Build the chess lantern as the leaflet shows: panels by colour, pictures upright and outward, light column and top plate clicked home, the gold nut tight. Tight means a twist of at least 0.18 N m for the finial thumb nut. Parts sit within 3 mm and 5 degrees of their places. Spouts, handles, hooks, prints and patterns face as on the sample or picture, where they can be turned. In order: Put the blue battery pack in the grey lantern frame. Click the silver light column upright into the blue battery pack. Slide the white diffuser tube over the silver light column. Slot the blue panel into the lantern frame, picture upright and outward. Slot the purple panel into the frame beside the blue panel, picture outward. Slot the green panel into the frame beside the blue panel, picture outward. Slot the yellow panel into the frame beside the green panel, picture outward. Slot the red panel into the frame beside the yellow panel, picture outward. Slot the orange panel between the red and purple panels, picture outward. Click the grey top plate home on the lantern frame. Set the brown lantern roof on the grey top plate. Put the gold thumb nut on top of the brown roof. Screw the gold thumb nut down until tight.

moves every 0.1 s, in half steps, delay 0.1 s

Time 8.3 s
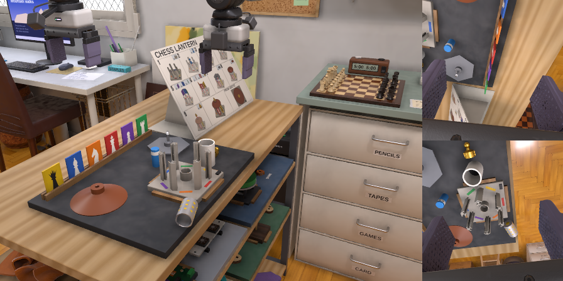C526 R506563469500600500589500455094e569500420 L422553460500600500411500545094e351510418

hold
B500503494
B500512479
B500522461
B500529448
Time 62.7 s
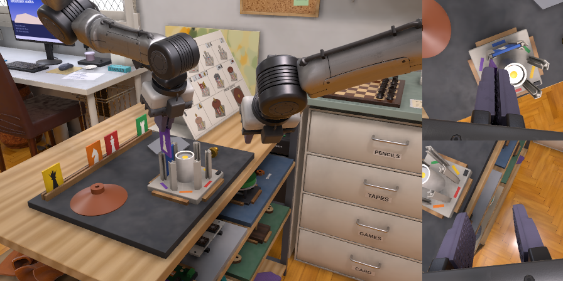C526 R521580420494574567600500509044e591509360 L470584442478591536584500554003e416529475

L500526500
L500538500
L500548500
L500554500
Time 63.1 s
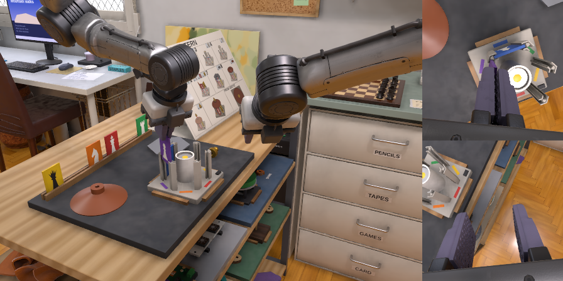C526 R521580420494574567600500509044e591509360 L470590442478591536584500554003e416530474

L499554498
L499544498
L500532500
L500518500
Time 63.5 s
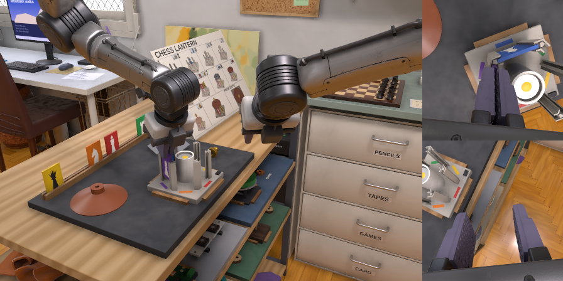C526 R521580420494574567600500509044e591509360 L470601442478591536584500554003e417533470

L500508500500500500511
L500502500
L500502500
hold
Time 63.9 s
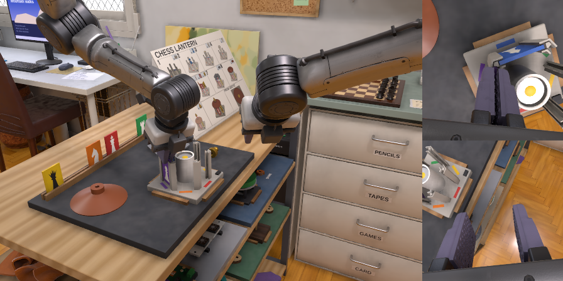C526 R521580420494574567600500509044e591509360 L469604442478591536584500554003e417534470

hold
hold
hold
hold
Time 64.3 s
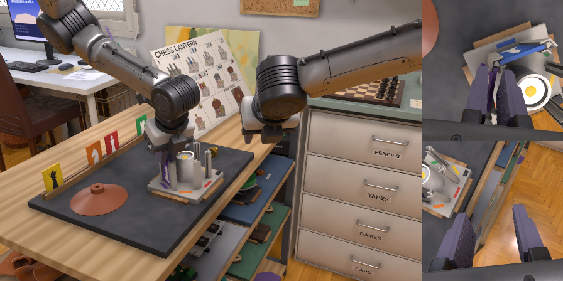C526 R521580420494574567600500509044e591509360 L470604442478591536584500554014e417534470

hold
L500490500
L500476500
L499458502
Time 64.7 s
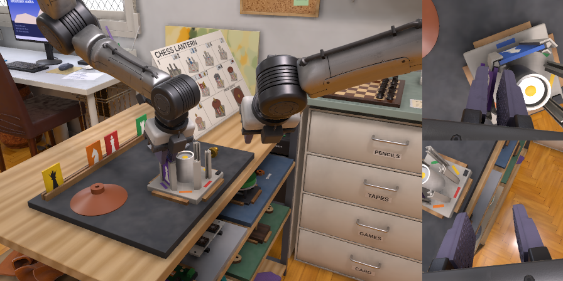C526 R521580420494574567600500509044e591509360 L469602442478591536584500554014e417533470

L498448507500502500530
L492452523500510500500
L486466544502518501500e483462541
L478484565502526501500
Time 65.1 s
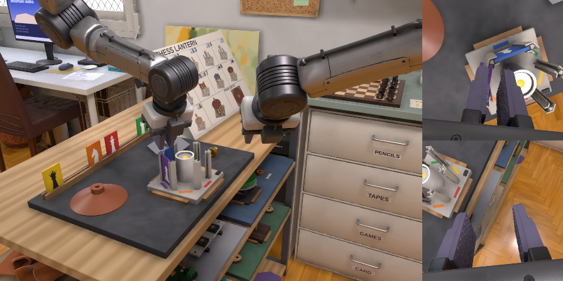C526 R521580420494574567600500509044e591509360 L469594444479591536586499551018e415530474

L474496581504532499500
L469504591504536499500
L467508593504538501500
L470508595504538501500
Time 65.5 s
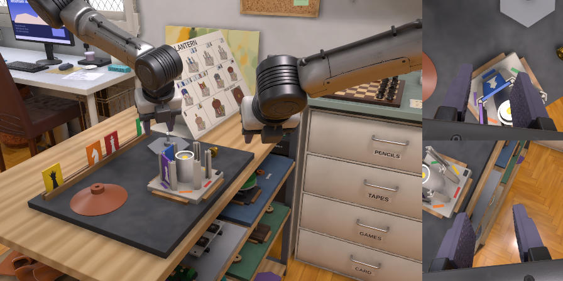C526 R521580420494574567600500509044e591509360 L464592460488590542595498531044e407519483

L470508595504538501500
L468510595504540501500
L468510595504540499500
L468508595504538499500
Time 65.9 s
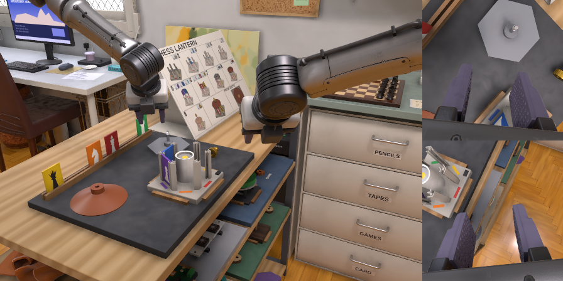C526 R521580420494574567600500509044e591509360 L457594482501588547600499500044e394505489

L467508593504538499500
L469508591504538501500e470456511
L471508586504536501500
L475506578504532499500
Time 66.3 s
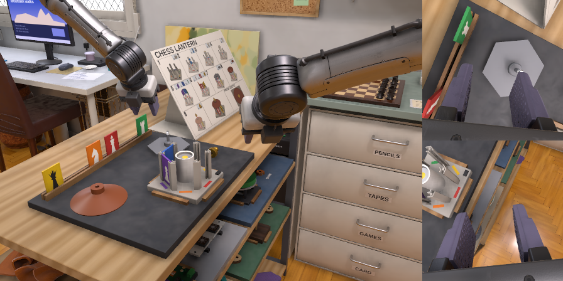C526 R521580420494574567600500509044e591509360 L451596499513587548597499476044e388498491

L478506567502528499500
L483504549502522499500
L489502534502514499500
L493502519500508500500
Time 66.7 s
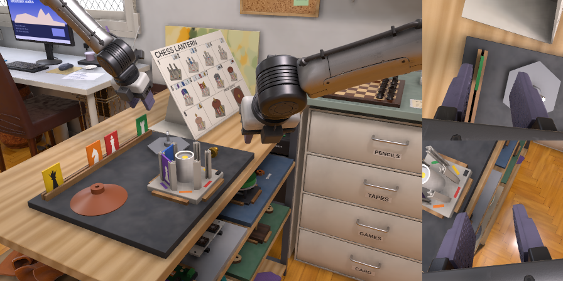C526 R521580420494574567600500509044e591509360 L446597514523586546590499456044e385493492

L497502509500504500500
hold
hold
hold
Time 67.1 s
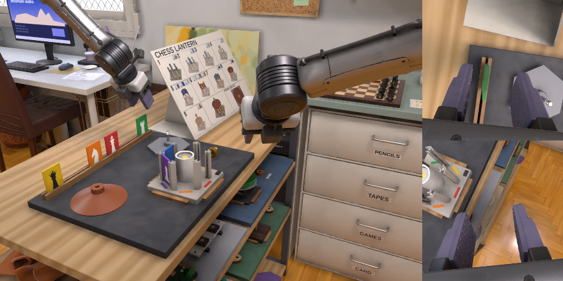C526 R521580420494574567600500509044e591509360 L445597517525586545588499453044e385493492

hold
L498508501500500500472
L496518499
L496530499
L497538497502498501500
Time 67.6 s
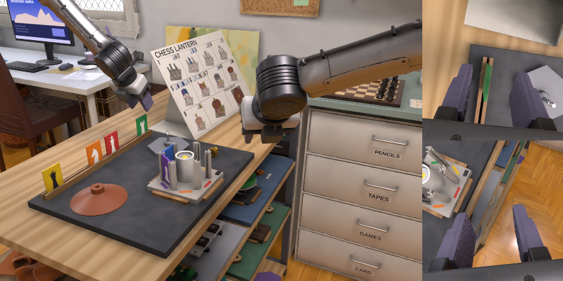C526 R521580420494574567600500509044e591509360 L445601517525586545588499453044e386495492

L498536499
L498530499
L498518501
L500508500
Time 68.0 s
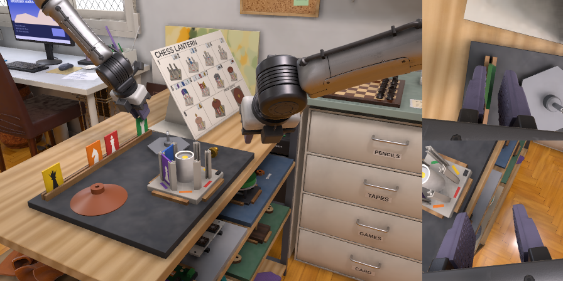C526 R521580420494574567600500509044e591509360 L444607516524586546589500454016e388499491

L500502500
hold
L500500500500500500484
hold
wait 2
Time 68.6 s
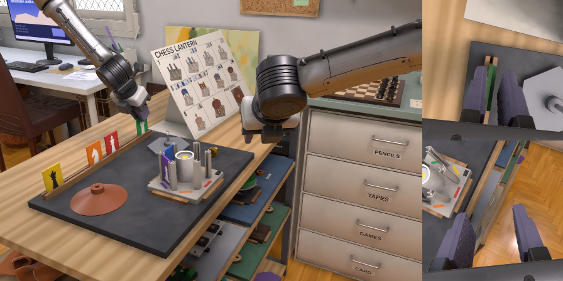C526 R521580420494574567600500509044e591509360 L444607516524585546589500454016e388500490

hold
hold
hold
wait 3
L500490500
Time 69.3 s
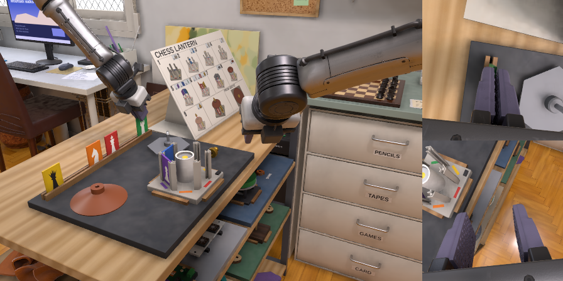C526 R521580420494574567600500509044e591509360 L444607516524585546589500454003e388500490

L500476500
L500456500
L500440500500498500500
L504438493500492500500
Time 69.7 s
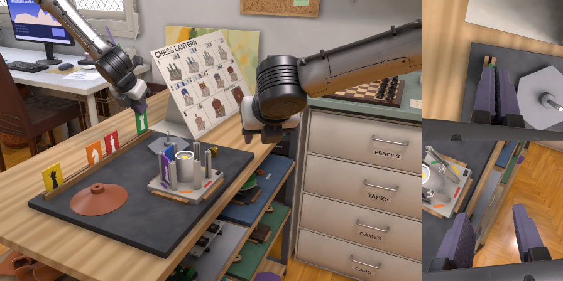C526 R521580420494574567600500509044e591509360 L444601516524585546589500454003e386496491

L510446485500482500500
L516464476500472500500e506490507
L519478472500466500500
L522486468500462500500
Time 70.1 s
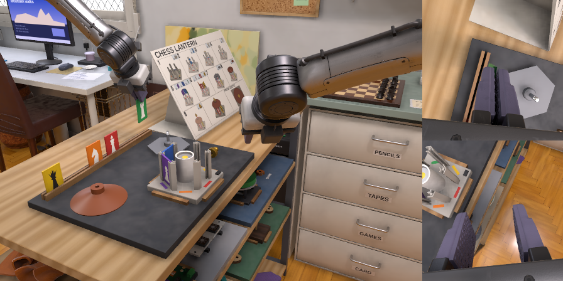C526 R521580420494574567600500509044e591509360 L446591513517585549595500467003e383491492

L523492464498460501500
L523494464500460500500
L521494465500460500500
L521494465500460500500
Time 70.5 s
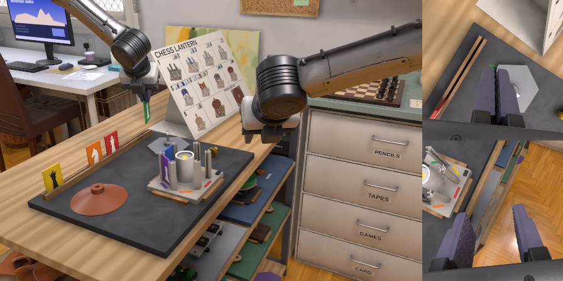C526 R521580420494574567600500509044e591509360 L451589505502586552600500496003e389495493

L521492465500460500500
L523492464500462500500
L522494462500460500500
L523494464500460500500
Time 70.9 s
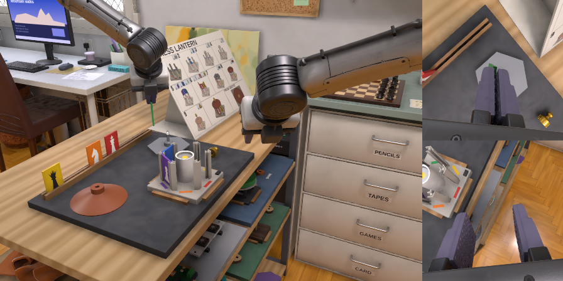C526 R521580420494574567600500509044e591509360 L455587498488586550597500524003e395501492

L522494462500460500500
L522492462500460500500
L522492462500460500500e539522497
L522494462500460500500
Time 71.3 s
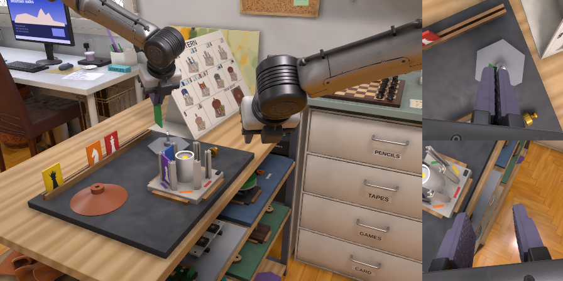C526 R521580420494574567600500509044e591509360 L460586490474586544586500551003e403507491

L523492464501462502500
L522494462499460502500
L522494462500460500500
L522494462500460500500
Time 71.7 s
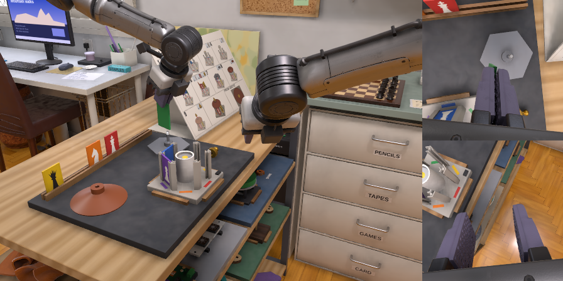C526 R521580420494574567600500509044e591509360 L465584482462585535568500574003e410512489

L522492460500462500500
L524492462500462500500
L524494462500460500500e531514491
L524494462500460500500e538500501
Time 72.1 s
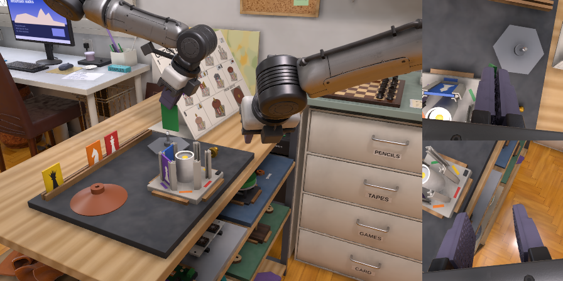C526 R521580420494574567600500509044e591509360 L469583474453585523544500590003e416517486

L524494462500460500500e540490509
L524494462500460500500e538490508
L524496462498462501500e532494503
L521496467498466501500e528494502
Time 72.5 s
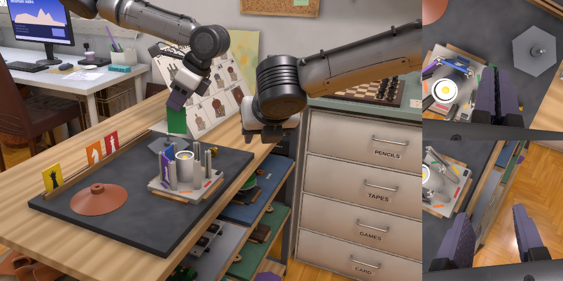C526 R521580420494574567600500509044e591509360 L474582465449585509517500599003e424517487

L519498472500472500500e524494503
L515500479500478500500e515498502
L510500485500486500500
L503500491500492500500
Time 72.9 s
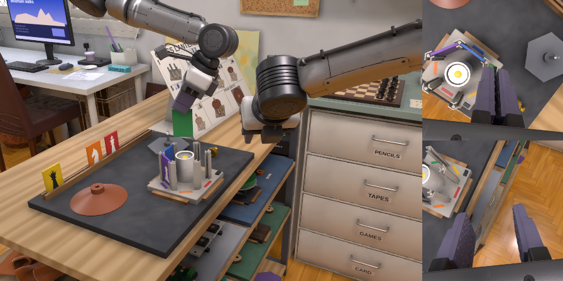C526 R521580420494574567600500509044e591509360 L478582460448585499498500600003e429516487

L501500496499496498500
hold
hold
hold
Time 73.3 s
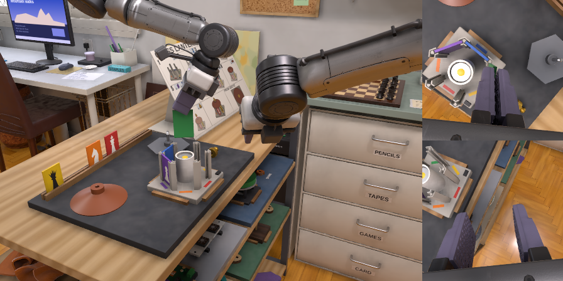C526 R521580420494574567600500509044e591509360 L478582459449586497495500600003e429516487

hold
L500500500
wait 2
L502508499
L502514499
L502518499
L501518502
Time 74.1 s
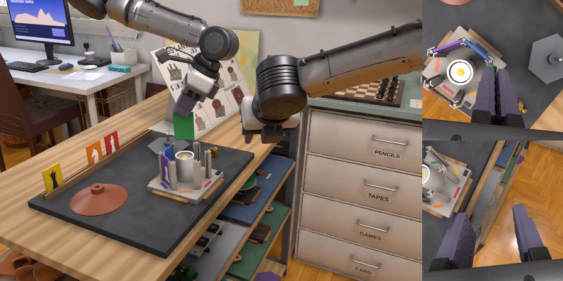C526 R521580420494574567600500509044e591509360 L478583459449586497495500600003e429517486

L501522502502500501500
L500526500
L499538498500500500500
L498550501
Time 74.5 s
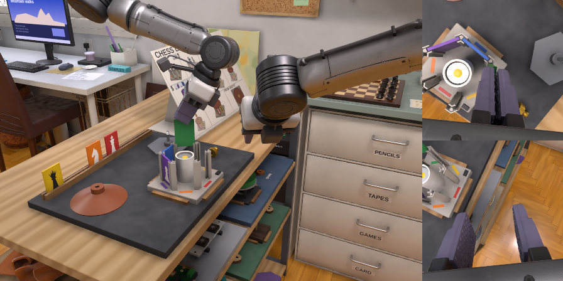C526 R521580420494574567600500509044e591509360 L478589459448585498495499600003e430519485

L500556500
L500554500
L499544498
L500532500
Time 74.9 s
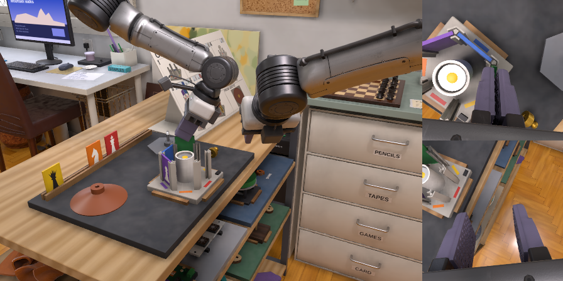C526 R521580420494574567600500509044e591509360 L478600459448585497495500600003e432523481

L500518500
L500508500500500500511
L500502500
hold
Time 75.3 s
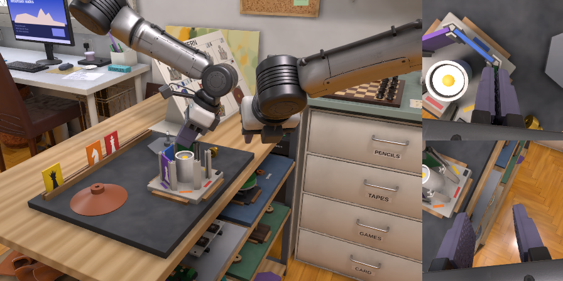C526 R521580420494574567600500509044e591509360 L478603459448585498495500600003e433525479

hold
L500500500
hold
hold
